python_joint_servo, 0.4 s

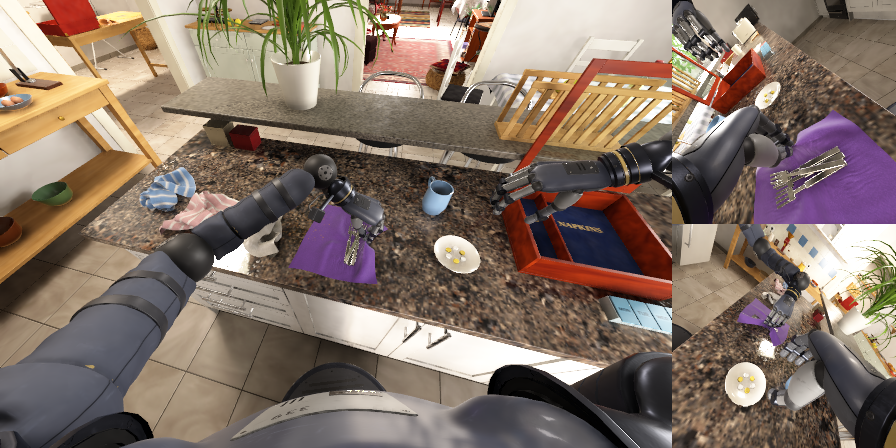R joints 78 98 -75 103 137 -72 -70, 393 -407 193, 7 19 -98, 35 91 20, 55, tips 15 11 124, 21 82 125, 4 82 125, -13 82 122, -28 84 109. L joints 59 7 -65 80 88 -73 -50, 458 -125 53, -4 -11 -99, 35 93 -12, 0, tips 14 -42 125, 21 -52 126, 3 -49 126, -13 -47 121, -28 -49 109. Torso joints 750. Base. Head -6 52. Camera 125 -8 544, 62 -6 -78, -10 -100 0
right.servo_j([1.353, 1.709, -1.308, 1.801, 2.393, -1.254, -1.219])
right.gripper.move(0.055)
right.move_thumb(0.015, 0.011, 0.124)
right.move_index(0.021, 0.082, 0.125)
right.move_middle(0.004, 0.082, 0.125)
right.move_ring(-0.013, 0.082, 0.122)
right.move_little(-0.028, 0.084, 0.109)
left.servo_j([1.037, 0.130, -1.133, 1.398, 1.543, -1.273, -0.874])
left.gripper.move(0.000)
left.move_thumb(0.014, -0.042, 0.125)
left.move_index(0.021, -0.052, 0.126)
left.move_middle(0.003, -0.049, 0.126)
left.move_ring(-0.013, -0.047, 0.121)
left.move_little(-0.028, -0.049, 0.109)
torso.move(0.750)
base.move(0.000, 0.000, 0.000)
head.move(-0.099, 0.902)

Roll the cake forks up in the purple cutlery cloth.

left.servo_j([0.988, 0.176, -1.056, 1.405, 1.634, -1.263, -0.965])
left.move_thumb(0.018, -0.072, 0.111)
left.move_index(0.019, -0.032, 0.117)
left.move_middle(0.005, -0.040, 0.121)
